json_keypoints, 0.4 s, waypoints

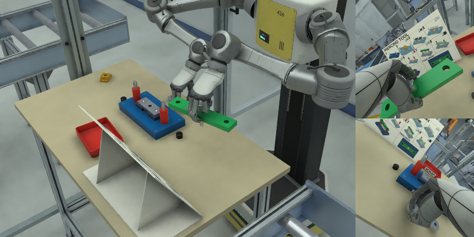R 517 -70 26, 1 0 -100, 99 10 1, 21, tips 15 31 134, 26 69 135, 7 68 135, -12 47 60. L 621 226 196, 0 0 -100, -94 -35 0, 41, tips 14 -21 134, 26 -78 135, 7 -79 135, -11 -47 60. Base. Camera 1211 1151 986, -38 -71 -59, -86 51 -5
{"right": {"points": [516.0, -69.8, 146.3, 496.7, -72.0, 26.1, 537.6, -67.8, 26.5], "thumb": [15.4, 31.2, 133.6], "index": [25.9, 68.7, 135.1], "middle": [7.0, 68.2, 134.6], "ring": [-11.6, 47.1, 60.1]}, "left": {"points": [621.6, 225.3, 316.4, 592.7, 215.2, 196.4, 650.3, 236.4, 196.4], "thumb": [13.7, -20.9, 133.9], "index": [26.0, -78.4, 135.1], "middle": [7.0, -78.7, 135.1], "ring": [-10.7, -47.1, 60.0]}, "base": [0.0, 0.0, 0.000]}

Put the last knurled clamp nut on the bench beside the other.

{"right": {"points": [517.3, -69.1, 137.1, 504.2, -70.5, 17.1, 530.4, -67.7, 17.1], "thumb": [17.1, 51.3, 126.9], "index": [24.6, 58.8, 132.1], "middle": [6.6, 59.7, 131.1], "ring": [-11.6, 47.2, 60.1]}, "left": {"points": [621.6, 225.7, 319.0, 599.7, 218.1, 199.0, 643.4, 234.2, 199.0], "thumb": [14.7, -64.1, 117.9], "index": [23.3, -55.5, 128.1], "middle": [5.5, -57.1, 127.3], "ring": [-10.7, -46.4, 60.4]}, "base": [-0.1, -0.1, 0.000]}
